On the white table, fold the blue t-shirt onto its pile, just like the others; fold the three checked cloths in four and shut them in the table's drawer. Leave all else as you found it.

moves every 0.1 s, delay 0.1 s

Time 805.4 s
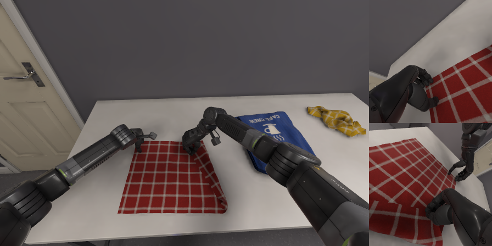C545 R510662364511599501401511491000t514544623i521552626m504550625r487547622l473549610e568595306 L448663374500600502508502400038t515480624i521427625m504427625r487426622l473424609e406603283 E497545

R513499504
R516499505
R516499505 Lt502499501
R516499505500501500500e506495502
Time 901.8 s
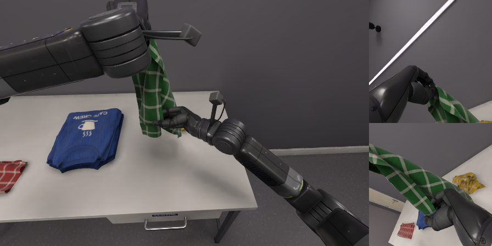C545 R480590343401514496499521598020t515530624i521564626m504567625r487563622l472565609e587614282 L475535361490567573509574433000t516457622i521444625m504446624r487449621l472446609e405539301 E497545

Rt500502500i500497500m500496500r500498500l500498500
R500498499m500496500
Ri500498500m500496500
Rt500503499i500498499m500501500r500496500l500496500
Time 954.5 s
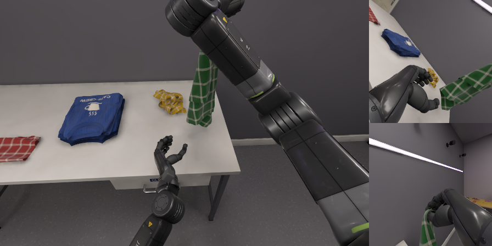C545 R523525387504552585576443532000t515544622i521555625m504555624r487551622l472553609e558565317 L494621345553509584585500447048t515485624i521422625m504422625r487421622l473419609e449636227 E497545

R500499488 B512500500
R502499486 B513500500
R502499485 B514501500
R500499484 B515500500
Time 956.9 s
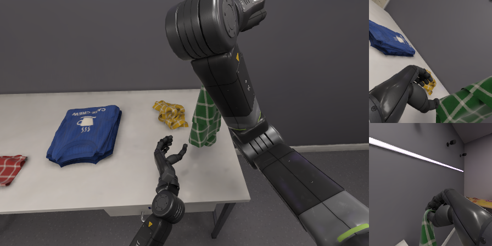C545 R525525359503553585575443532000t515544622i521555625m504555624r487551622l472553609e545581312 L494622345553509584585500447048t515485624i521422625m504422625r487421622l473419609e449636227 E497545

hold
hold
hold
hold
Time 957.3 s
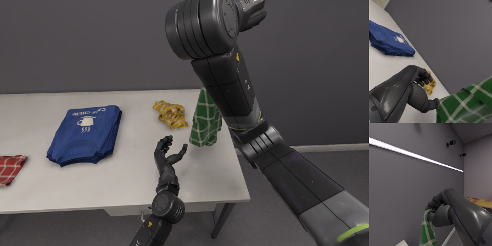C545 R525525358504553585575443532000t515544622i521555625m504555624r487551622l472553609e545581313 L494622345553509584585500447048t515485624i521422625m504422625r487421622l473419609e450636228 E497545

hold
hold
hold
hold
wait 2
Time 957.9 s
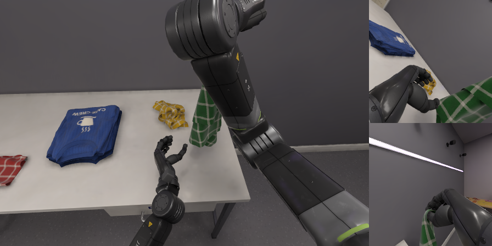C545 R525525359504553585575443532000t515544622i521555625m504555624r487551622l472553609e545581313 L494622345553509584585500447048t515485624i521422625m504422625r487421622l473419609e450636228 E497545

hold
R500499499500499500500 L499499499
R499499497500494500500e507500501 L496499498500503500500
R498499496500489500500 L492499496500506500500
R497499495500486500500 L489499495500507500500
R496499495500485500500e510506499 L489499495500507500500
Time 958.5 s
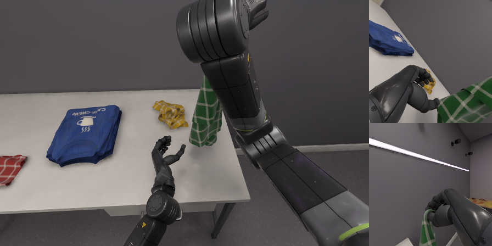C545 R524525358495553585572443540000t515544622i521555625m504555624r487551622l472553609e547581313 L492621344557509581582500442048t515485624i521422625m504422625r487421622l473419609e446636227 E497545

R496499495500485500500e512505499 L489499495500507500500
R497499496500485500500 L489499496500507500500
R497500496500485500500 L489499496500507500500
R497500496500485500500 L489499496500508500500
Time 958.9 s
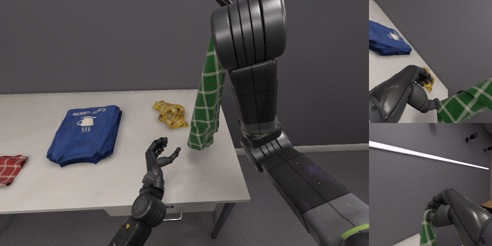C545 R522525356477553582562443554000t515544622i521555625m504555624r487551622l472553609e550584312 L488622343565509575576500435048t515485624i521422625m504422625r487421622l473419609e436635227 E497545

R497499496500485500500e511505499 L490499495500508500500
R497499496500485501500e518501500 L490499495500507500500
R497499496500485501500e524500501 L490500495500507500500
R498499496500485500500e524499500 L490499496500507500500
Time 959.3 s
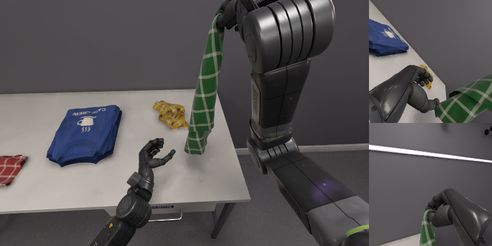C545 R520525354460553575549443566000t515544622i521555625m504555624r487551622l472553609e555586311 L484622340573509568568500427048t515485624i521422625m504422625r487421622l473419609e424633227 E497545

R498499496500485500500e525500499 L490499497500508500500
R497499496500485500500e526500498 L489498499500508500500
R497499496500485500500e527500497 L489500501500508500500
R498499496500485500500e526500496 L489500503500509500500
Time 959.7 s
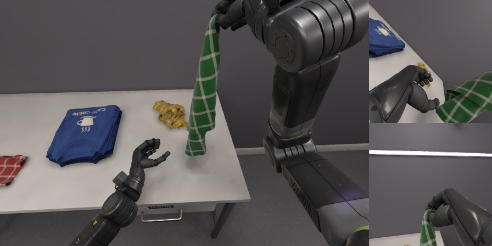C545 R518525353446553565534443575000t514544622i521555625m504555624r487551622l472553609e564586311 L480621339580509560560500420048t515485624i521422625m504422625r487421622l473419609e412629229 E497545

R499499495500485500500e519503495 L489500505500509500500
R499500495500485500500 L488499505500509500500
R499499495500485501500 L488499505500509500500
R498499496500485500500 L488499506500509500500
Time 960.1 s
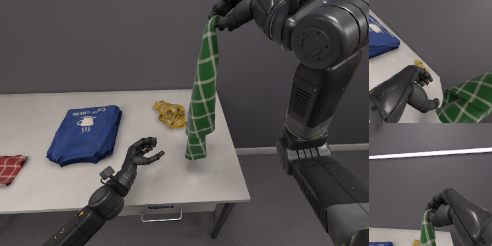C545 R516525350433553552518443580000t514544622i521555625m504555624r487551622l472553609e572587309 L475622341587509549549500413048t515485624i521422625m504422625r487421622l473419609e401624233 E497545

R498499496500485500500 L489499506500509500500
R498499496500485500500 L488499505500509500500
R499499495500485501500 L488499505500509500500
R499499495500485500500 L488499506501509500500
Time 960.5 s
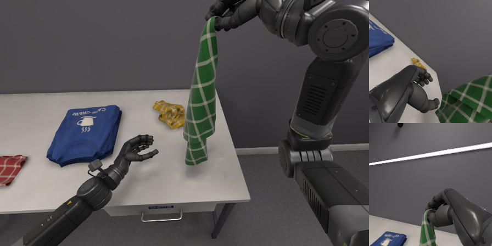C545 R515525348424553537500443582000t514544622i521555625m504555624r487551622l472553609e574589308 L471622343592508538538500407048t515485624i521422625m504422625r487421622l473419609e393617238 E497545

R498499495500485500500 L489499506500509500500
R498499496500485500500 L490499505500509500500
R498499495500485501500 L491499505500509501500
R498499495500485500500 L494499505500509501500
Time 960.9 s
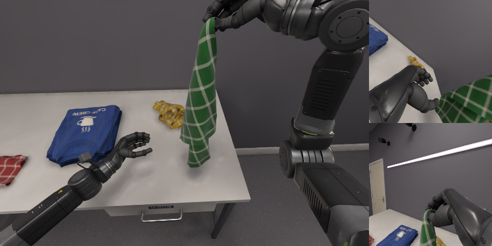C545 R514525346418553520483443581000t514544622i521555625m504555624r487551622l472553609e574590307 L467622345596508526526500403048t515485624i521422625m504422625r487421622l473419609e387611243 E497545

R498499494500485500500 L497498505500509500500
R498499494500485500500 L499499504500509500500
R498499494500485500500 L500499504500509500500
R497499494500485500500 L501499505500509500500
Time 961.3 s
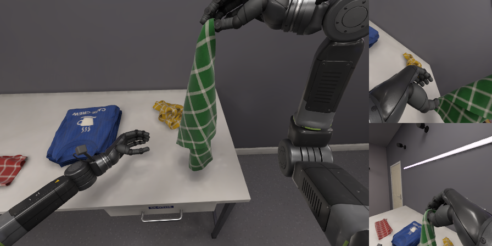C545 R513525344415553502466443575000t514544622i521555625m504555624r487551622l472553609e574589308 L465622347599508513513500401048t515485624i521422625m504422625r487421622l473419609e384606249 E497545

R497499494500485500500 L501499505500509500500
R497499494500486500500 L501499504500508500500
R497498494500486501500 L501498504501508501500
R497499493500485500500 L502498504501509501500
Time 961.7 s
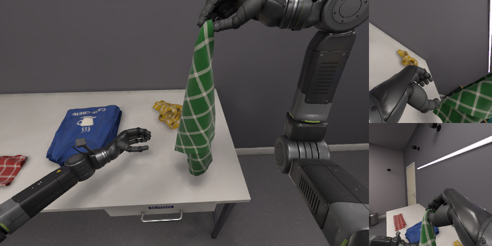C545 R511525341417553485452443567000t514544622i521555625m504555624r487551622l472553609e572588309 L465622348600508501501500400048t515485624i521422625m504422625r487421622l473419609e384603255 E497545

R497499494500485500500e497493504 L502498504500509500500
R497499494500485500500e502492503 L502499504500509500500e503493518
R497499494500485500500e500491504 L501499505500508500500
R497499494500486500500 L501498504500508500500
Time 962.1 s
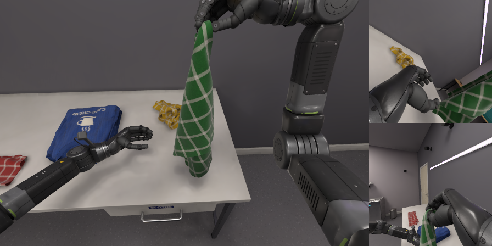C545 R510525338422553467439443555000t514544622i521555625m504555624r487551622l472553609e570585310 L466622350599508488488500401048t515485624i521422625m504422625r487421622l473419609e385601261 E497545

R498499496500491500500 L501499502
R500499497 L501499500500502501500
hold
hold
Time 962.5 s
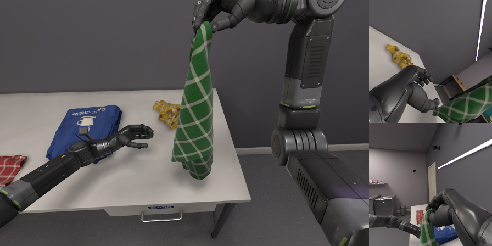C545 R509525337426553459433444548000t514544622i521555625m504555624r487551622l472553609e569583311 L466622350598509482482500402048t515485624i521422625m504422625r487421622l473419609e387600265 E497545

hold
hold
hold
L501498500
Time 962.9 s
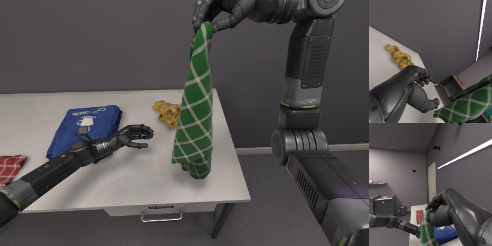C545 R509525337426553459433444548000t514544622i521555625m504555624r487551622l472553609e569583311 L466622351598509482482500402048t515485624i521422625m504422625r487421622l473419609e386600265 E497545

R501500499
hold
R502499499
hold
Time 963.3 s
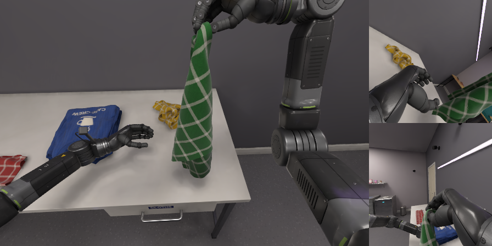C545 R509525337426553459433444548000t514544622i521555625m504555624r487551622l472553609e569583311 L466621351598509482482500402048t515485624i521422625m504422625r487421622l473419609e387600266 E497545

hold
hold
hold
hold
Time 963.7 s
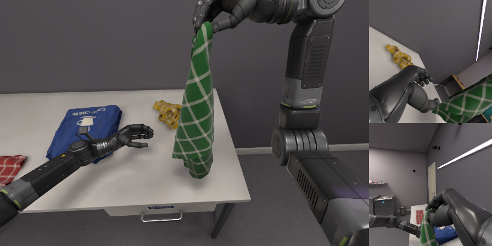C545 R509525337426553459433444548000t514544622i521555625m504555624r487551622l472553609e569583311 L466621351598509482482500402048t515485624i521422625m504422625r487421622l473419609e387600266 E497545

hold
hold
hold
hold
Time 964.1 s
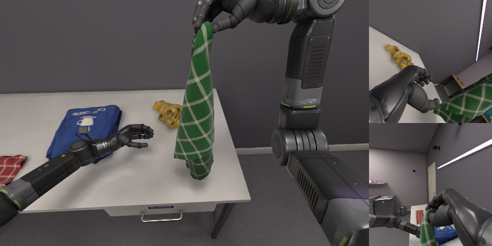C545 R509525337426553459433444548000t514544622i521555625m504555624r487551622l472553609e569583311 L466621351598509482482500402048t515485624i521422625m504422625r487421622l473419609e387600266 E497545

hold
hold
hold
hold
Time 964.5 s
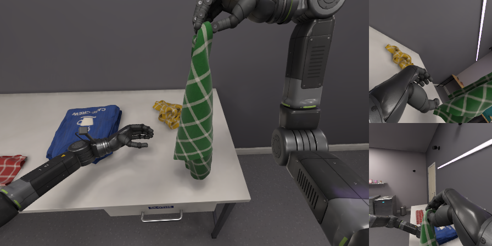C545 R509525337426553459433444548000t514544622i521555625m504555624r487551622l472553609e569583311 L466621351598509482482500402048t515485624i521422625m504422625r487421622l473419609e387600266 E497545

hold
hold
hold
hold
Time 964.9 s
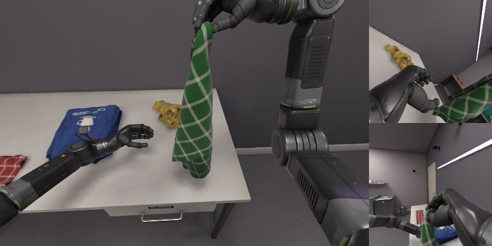C545 R509525337426553459433444548000t514544622i521555625m504555624r487551622l472553609e569583311 L466621351598509482482500402048t515485624i521422625m504422625r487421622l473419609e387600266 E497545

hold
hold
hold
hold
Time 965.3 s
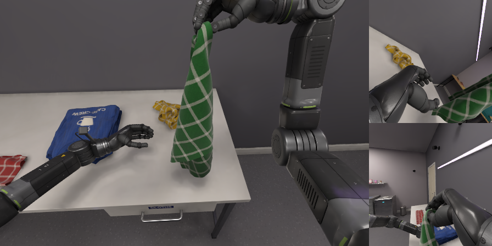C545 R509525337426553459433444548000t514544622i521555625m504555624r487551622l472553609e569583311 L466621351598509482482500402048t515485624i521422625m504422625r487421622l473419609e387600266 E497545

hold
hold
hold
hold
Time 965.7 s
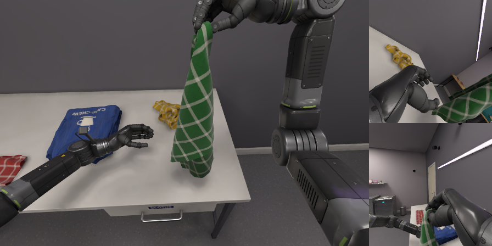C545 R509525337426553459433444548000t514544622i521555625m504555624r487551622l472553609e569583311 L466621351598509482482500402048t515485624i521422625m504422625r487421622l473419609e387600266 E497545

hold
hold
hold
hold
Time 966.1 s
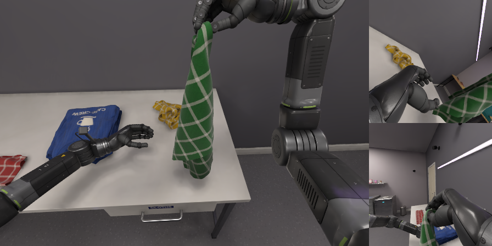C545 R509525337426553459433444548000t514544622i521555625m504555624r487551622l472553609e569583311 L466621351598509482482500402048t515485624i521422625m504422625r487421622l473419609e387600266 E497545

hold
hold
hold
hold
L514502501500504500500t500498500i500501500r500501500l500501500
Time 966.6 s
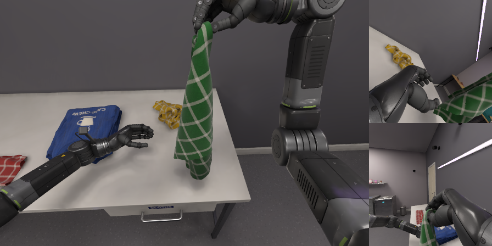C545 R509525337426553459433444548000t514544622i521555625m504555624r487551622l472553609e569583311 L466621351598509482482500402048t515485624i521422625m504422625r487421622l473419609e387600266 E497545

L527506502500508500500t500494500i500503500m500501500r500502500l500502500
L536507503500511500500t500498500i500501500
L536508504500511500500t500494500i500503500m500502500r500502500l500502500
L534507504501510500500t500500501i500501500m501500500
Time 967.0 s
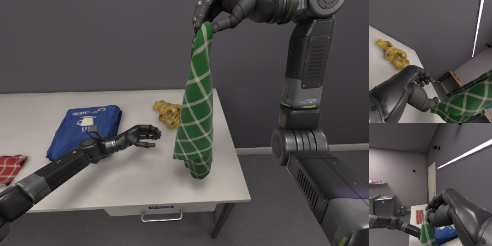C545 R509525337426553459433444548000t514544622i521555625m504555624r487551622l472553609e569583311 L474624352596508473473500404043t515481624i521424625m504422625r487422622l473420609e393601272 E497545

L533507502501510500500t500495500i500503500m500501500
L531505500500509500500t500502500i500500501m500501500
R500499498 L528504498500507501500i500499500
L523502495i500499500
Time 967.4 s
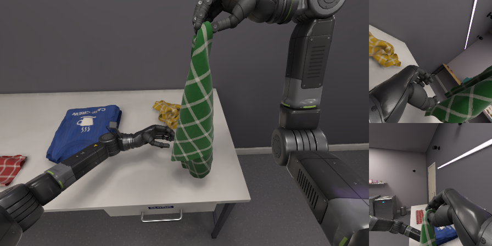C545 R509525337426553459433444548000t514544622i521555625m504555624r487551622l472553609e569583311 L488627352591508460460500408039t515478624i521426625m504424625r487424622l473422609e404603281 E497545

L520500493t500502500
L519499491t500501500
L518499491
L517499490
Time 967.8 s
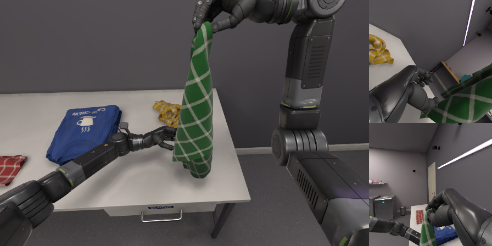C545 R509525337426553459433444548000t514544622i521555625m504555624r487551622l472553609e569583311 L496627350590509457457500410042t515482624i521425625m504424625r487424622l473422609e407604283 E497545

L516498491
L514496492
L512494493
L509491495
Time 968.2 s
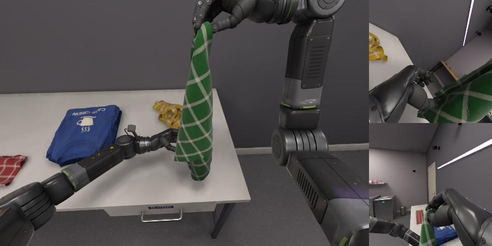C545 R509525337426553459433444548000t514544622i521555625m504555624r487551622l472553609e569583311 L503627347590509457457500410042t515482624i521425625m504424625r487424622l473422609e408605283 E497545

L506489497
L504488498
L503488497e496492504
L503487497e495490505
